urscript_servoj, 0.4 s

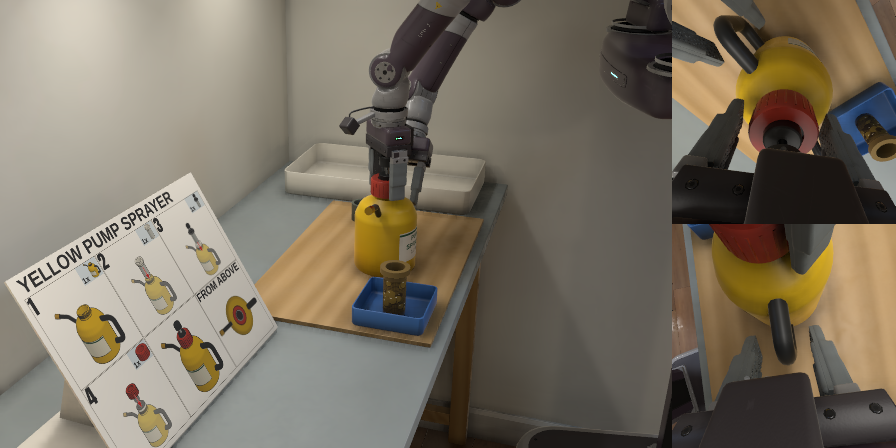R joints -10 65 41 46 69 35 -129, 527 11 120, 11 56 -82, 98 -20 0, 50. L joints -10 62 22 59 0 37 -139, 547 101 175, 0 0 -100, -50 87 0, 78. Torso joints 914. Camera 452 1504 694, 12 -91 -39, -99 -14 0
servoj([-0.1678, 1.1360, 0.7124, 0.7985, 1.1961, 0.6118, -2.2557]) # right
rq_move(120) # right
servoj([-0.1804, 1.0759, 0.3826, 1.0375, -0.0060, 0.6423, -2.4345]) # left
rq_move(44) # left
set_torso([0.914])

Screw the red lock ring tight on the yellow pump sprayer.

servoj([-0.1259, 0.9721, 0.7782, 0.9081, 1.1676, 0.6113, -2.2758]) # right
rq_move(104) # right
servoj([-0.1810, 0.9486, 0.3842, 1.1159, -0.0056, 0.6900, -2.4342]) # left
rq_move(25) # left
